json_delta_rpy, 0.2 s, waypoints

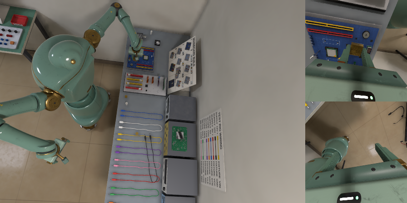R 300 -457 276, 0 0 -100, 0 -100 0, 110. L 363 399 70, 1 0 -100, -96 -26 -1, 33. Base. Camera 647 -355 1371, 0 34 -94, 91 40 14

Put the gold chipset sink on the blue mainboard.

{"right": {"position": {"x": 0.4, "y": -0.7, "z": -0.4}, "rotation": {"roll": -0.1, "pitch": -0.1, "yaw": 0.0}}, "left": {"position": {"x": -13.5, "y": 10.0, "z": -20.7}, "rotation": {"roll": 0.0, "pitch": 0.0, "yaw": 4.0}, "grip": 0.26}}
